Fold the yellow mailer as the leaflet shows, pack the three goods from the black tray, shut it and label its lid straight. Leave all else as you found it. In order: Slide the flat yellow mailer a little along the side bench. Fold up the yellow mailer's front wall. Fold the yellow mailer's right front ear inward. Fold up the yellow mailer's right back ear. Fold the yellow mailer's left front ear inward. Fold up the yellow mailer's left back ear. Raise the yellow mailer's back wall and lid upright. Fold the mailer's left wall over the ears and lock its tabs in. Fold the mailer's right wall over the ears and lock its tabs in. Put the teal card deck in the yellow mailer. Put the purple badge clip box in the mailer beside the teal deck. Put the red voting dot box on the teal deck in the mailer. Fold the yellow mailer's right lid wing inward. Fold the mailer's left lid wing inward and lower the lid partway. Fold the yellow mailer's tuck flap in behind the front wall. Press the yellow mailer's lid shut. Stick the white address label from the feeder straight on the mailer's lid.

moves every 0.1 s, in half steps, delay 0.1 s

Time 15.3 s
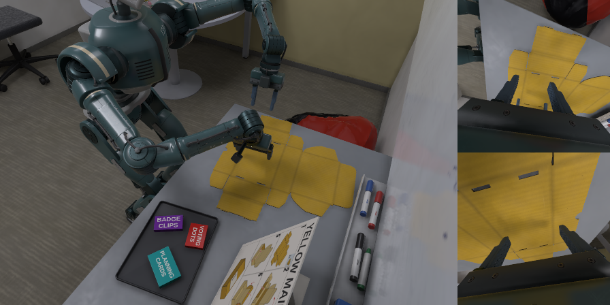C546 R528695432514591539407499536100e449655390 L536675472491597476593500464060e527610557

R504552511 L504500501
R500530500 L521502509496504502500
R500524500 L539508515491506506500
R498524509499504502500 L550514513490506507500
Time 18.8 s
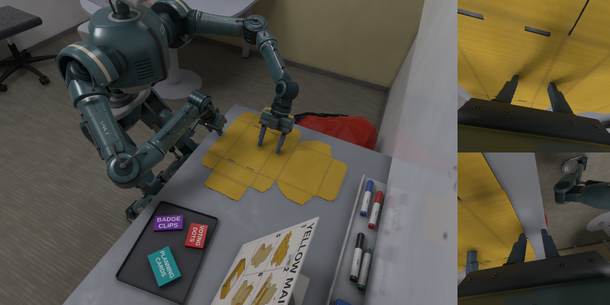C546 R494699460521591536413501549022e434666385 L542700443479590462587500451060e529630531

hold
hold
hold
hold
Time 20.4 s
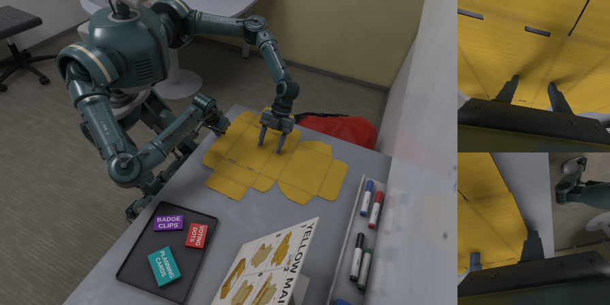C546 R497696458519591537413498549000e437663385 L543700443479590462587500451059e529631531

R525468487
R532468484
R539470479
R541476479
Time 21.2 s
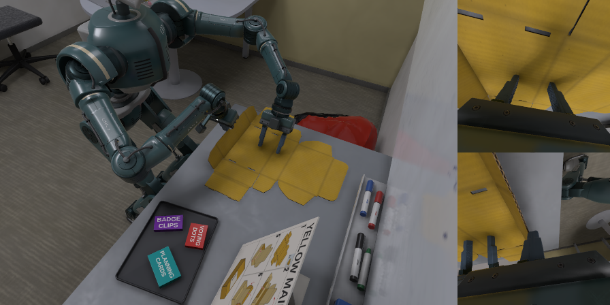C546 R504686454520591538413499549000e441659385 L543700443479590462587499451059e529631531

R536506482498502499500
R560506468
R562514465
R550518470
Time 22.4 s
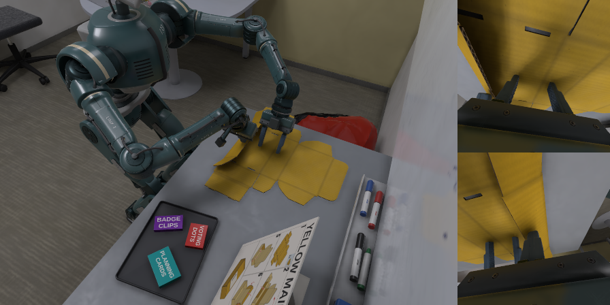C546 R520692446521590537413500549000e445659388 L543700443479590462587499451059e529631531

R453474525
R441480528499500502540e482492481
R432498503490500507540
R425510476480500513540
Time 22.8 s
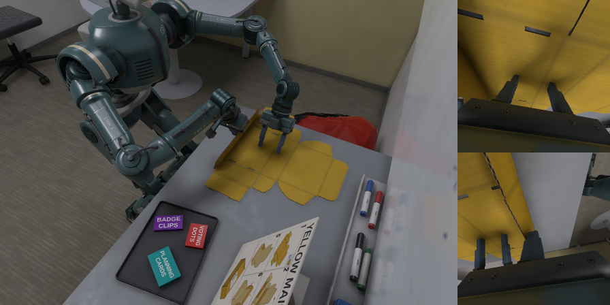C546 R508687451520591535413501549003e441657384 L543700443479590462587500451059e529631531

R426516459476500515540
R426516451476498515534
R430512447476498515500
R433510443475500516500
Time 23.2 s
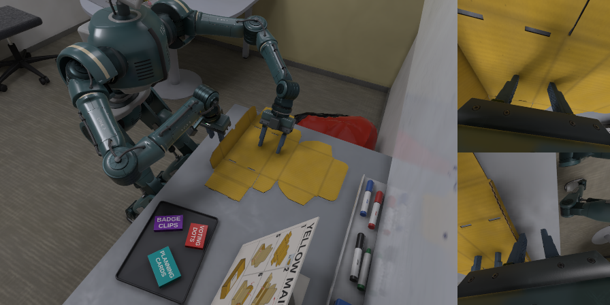C546 R492690442511598518413501549039e434654378 L543700443479590462587500451059e529631531

R435510440475500516500
R444508442476500515500
R468504463486500509500
hold
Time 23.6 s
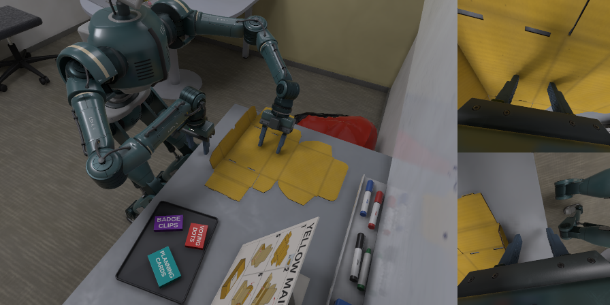C546 R478691430501600501413501549050e428651374 L543700443479590462587500451059e529631531

hold
R503502500
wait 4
R504504498
hold
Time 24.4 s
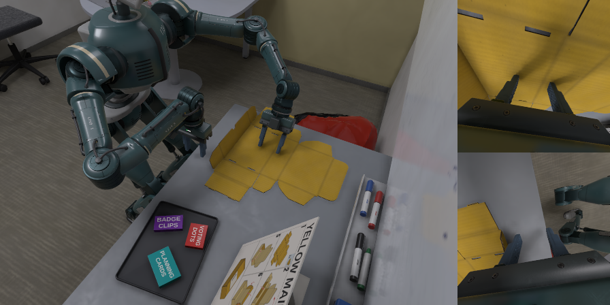C546 R478691429501600500413501549050e428651375 L543700443479590462587500451059e529631531

R504504498
hold
hold
R524502491
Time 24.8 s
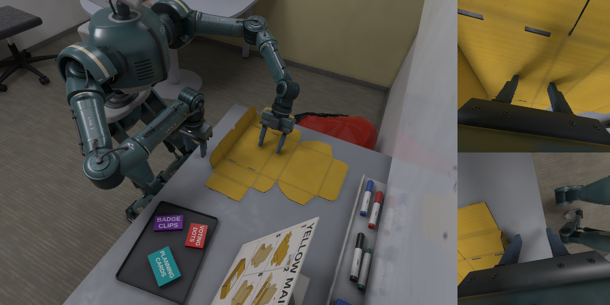C546 R478692429501600500413501549050e428651375 L543700443479590462587500451059e529631531

R546504480
R554504476
R553502480
R554504491
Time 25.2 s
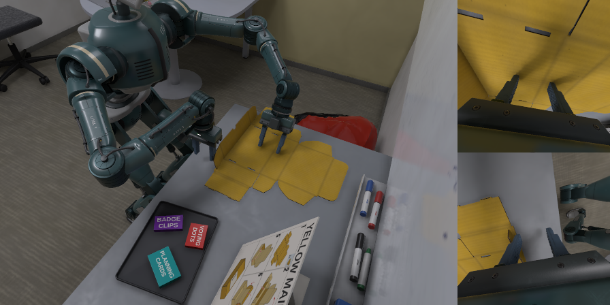C546 R488692424500600500413500549050e432650376 L543700443479590462587500451059e529631531

R556506503
R551506516
R545506527500498500460
R539508535500498500460
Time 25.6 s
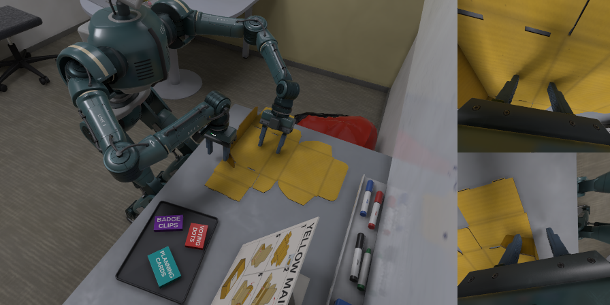C546 R499692428500600500413500549050e441651382 L543700443479590462587500451059e529631531

R532510537500500500460
R524508531
R519502525
R511502511
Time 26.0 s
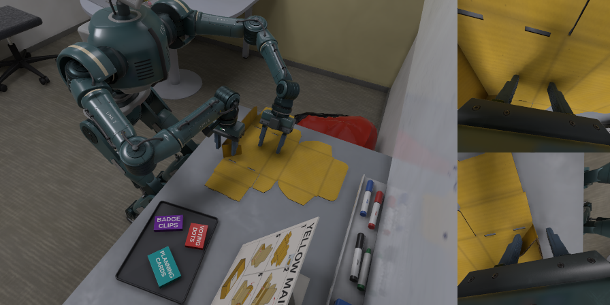C546 R505693435501600500413501549044e448651387 L543700443479590462587500451059e529631531

R506502502502500501460
R503504500502500501490
R501504498500500500473
hold
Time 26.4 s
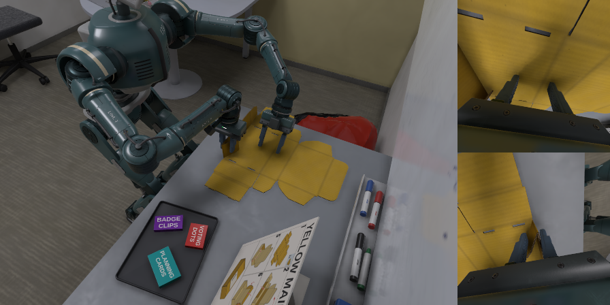C546 R505693435501600500413500549022e448651387 L543700443479590462587500451059e529631531

R501502498499500502528
R498502493
R493500490
R488500483
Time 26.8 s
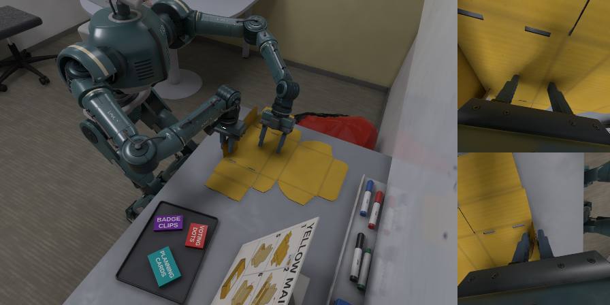C546 R504693434500600499413501549027e448651387 L543700443479590462587500451059e529631531

R484500475e477494480
R481502468502500501500e471492475
R482500464502500501460
R491502443500500500460
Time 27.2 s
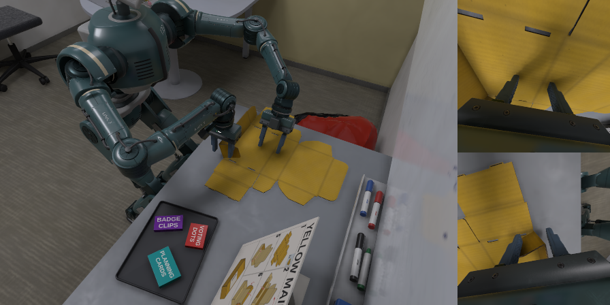C546 R500692428500600500413500549045e442650382 L543700443479590462587500451059e529631531

R503504424500500500460
R522504419500500500464
R540506422
R555508428
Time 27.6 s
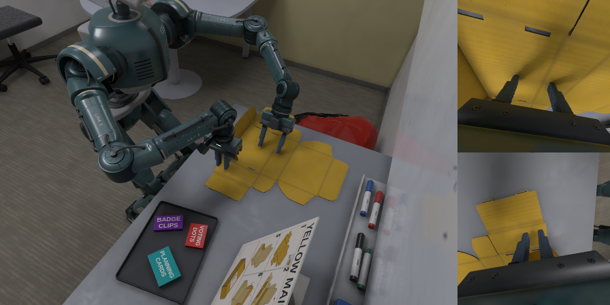C546 R503693411500600500413500549009e437648378 L543700443479590462587500451059e529631531

R564510436
R569510442
R572512449
R574518453
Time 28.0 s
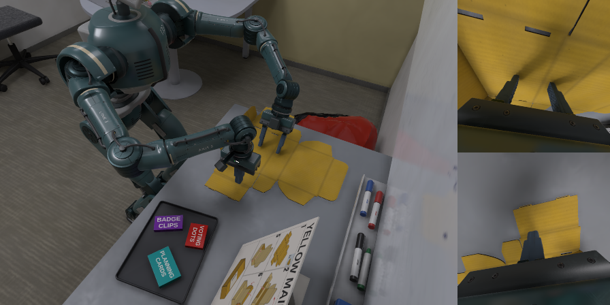C546 R518695398500600500413500549000e445647383 L543700443479590462587500451059e529631531

R571524456
R545536474
R519542492
R506530499
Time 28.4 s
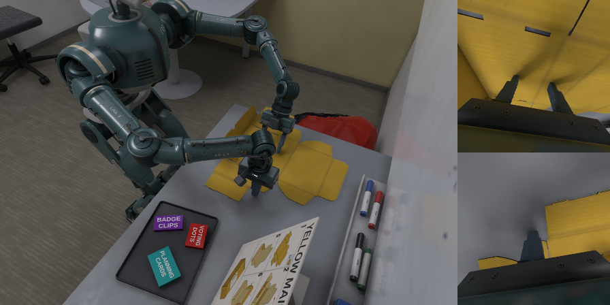C546 R527700392500600500413500549000e452647390 L543700443479590462587500451059e529631531

hold
hold
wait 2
R507512508
R511506516
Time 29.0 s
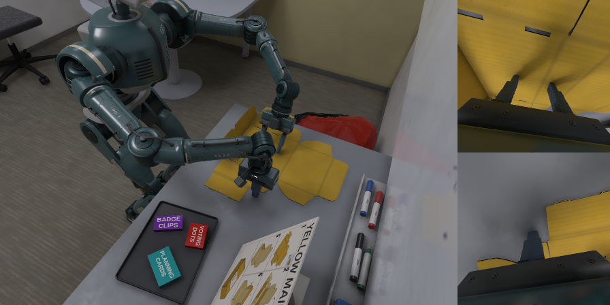C546 R527700392500600499413500549000e453647390 L543700443479590462587499451059e529631531

R515506524
R515504524
R509502517
R511496519
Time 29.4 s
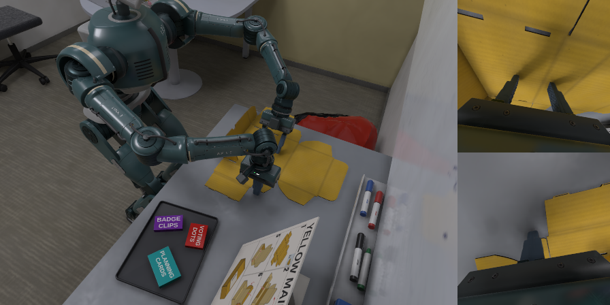C546 R528700394500600498413500550000e454647391 L543700443479590462587500451059e529631531

R513486520e508488503
R513476523e509482502
R515470529 L494536501
R517466528
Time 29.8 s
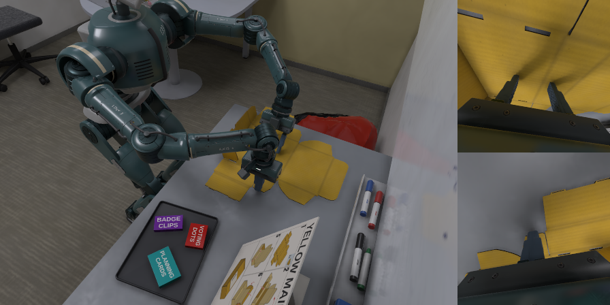C546 R530695398500600499413501549000e456644392 L543700443479590462587500451059e529631531

R519466527
R523470535
R528482546
R531496549
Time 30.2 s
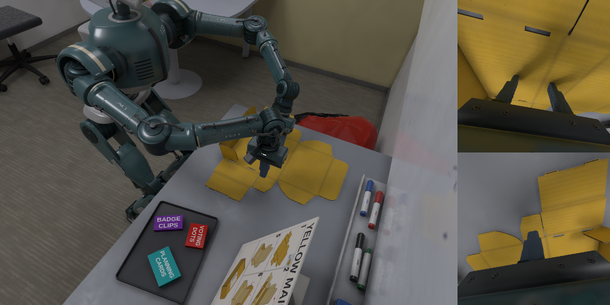C546 R535688406501600500413501549000e460641397 L543700443479590462587500451059e529631531

R531512549
R527526543
R523538535
R519544527
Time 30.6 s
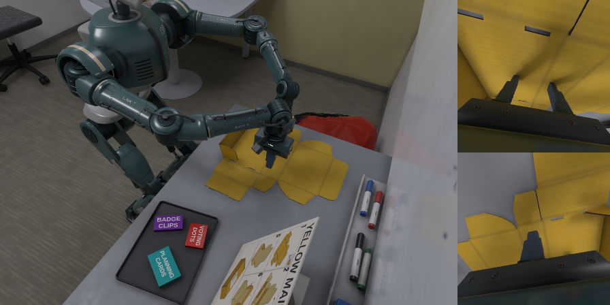C546 R540693416500600500413500549000e466642406 L543700443479590462587500451059e529631531

R512538517
R508530509
R504520501
R503512500
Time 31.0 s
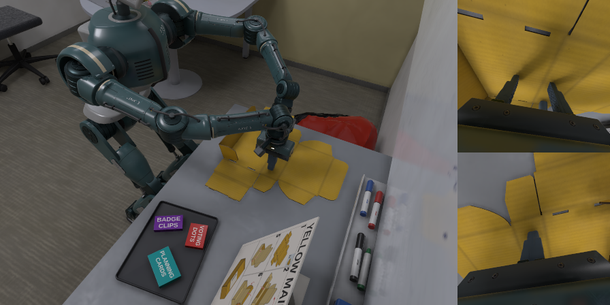C546 R542699419500600500413501549000e467644409 L543700443479590462587500451059e529631531

hold
R501500498
R499476492
R493450480
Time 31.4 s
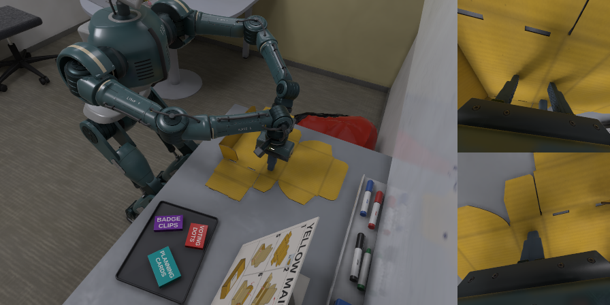C546 R541697418501600500413501549000e467644409 L543700443479590462587500451059e529631531

R479444459
R470456444e473476447
R480476460
hold
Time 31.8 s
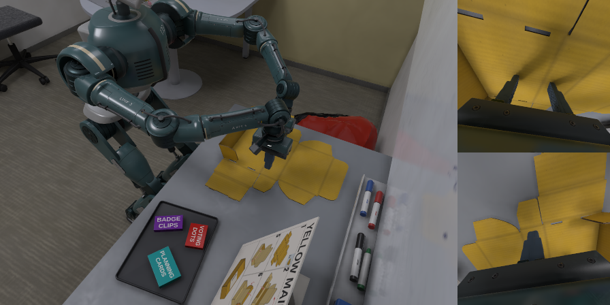C546 R536687409501600500413501549000e462639399 L543700443479590462587500451059e529631531

hold
hold
R502504497
R490510477
R471520443
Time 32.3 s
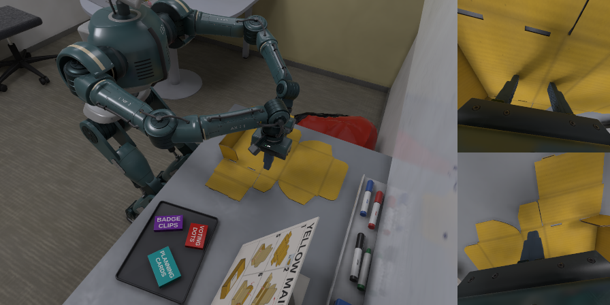C546 R536687409501600500413501549000e461640398 L543700443479590462587500451059e529631531

R461538422
R463558426
R475564451
R491554478
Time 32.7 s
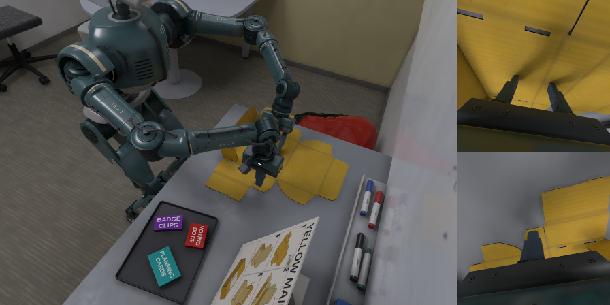C546 R528696394501600500413501549000e453645389 L543700443479590462587500451059e529631531

R503534500
R508514509
R511512519
R517512528502498501500
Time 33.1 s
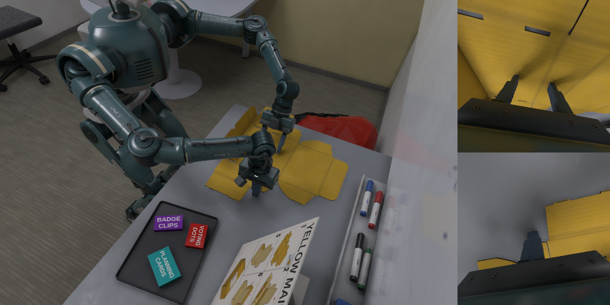C546 R528700393500600499413501549000e453647390 L543700443479590462587500451059e529631531

R518510529
R513508520
R511504519
R511500519
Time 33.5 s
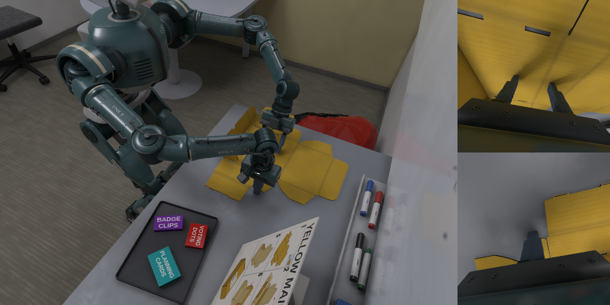C546 R529700394499600498413500549000e455646392 L543700444479590462587500451059e529631531

R511498519
R511494519
R513490520
R513486520
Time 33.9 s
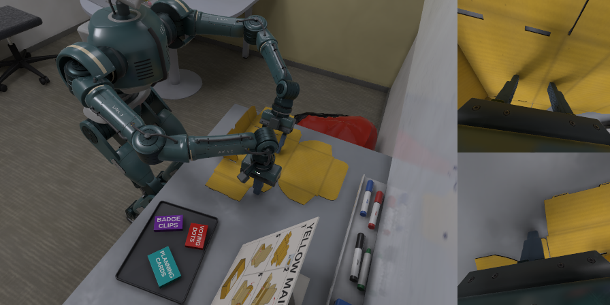C546 R529699395499600498413500549000e455646392 L543700444479590462587500451059e529631531

R513482523
R515476527
R515480527
R513492523
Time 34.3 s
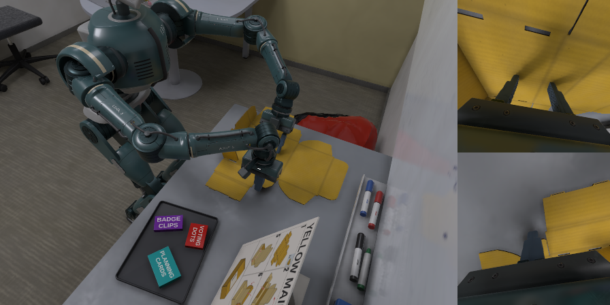C546 R529694396499600498413500549000e456644392 L543700444479590462587500451059e529631531

R511504519
hold
hold
R515498524
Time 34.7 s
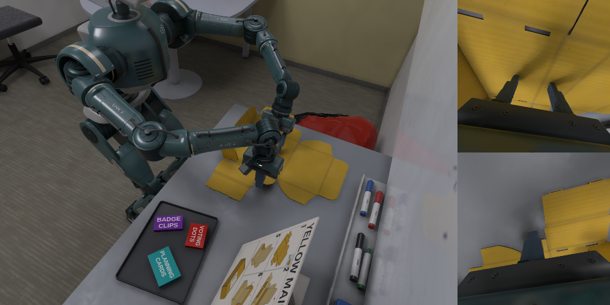C546 R530693396499600498413500549000e456643392 L543700444479590462587500451059e529631531

R519488532
R524484544
R526486545
R529492547
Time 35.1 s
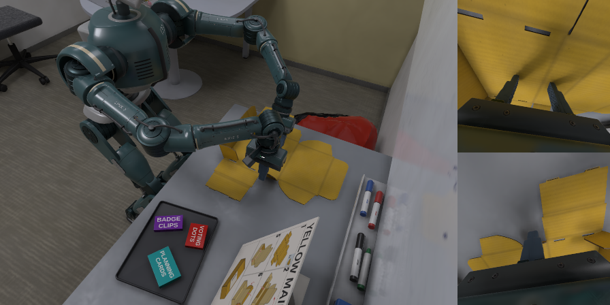C546 R533689404500600499412500548000e460642396 L543700444479590462587500451059e529631531

R531500549e526490535
R529512547e526490535
R527524543e520502536
R522536537
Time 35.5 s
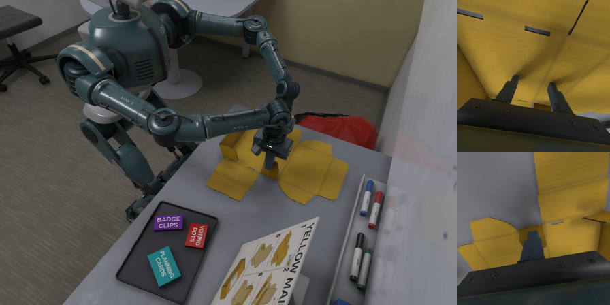C546 R539691414500600500412500548000e465640404 L543700444479590462587500451059e529631531

R520544530
R514540518
R508530509
R504520501
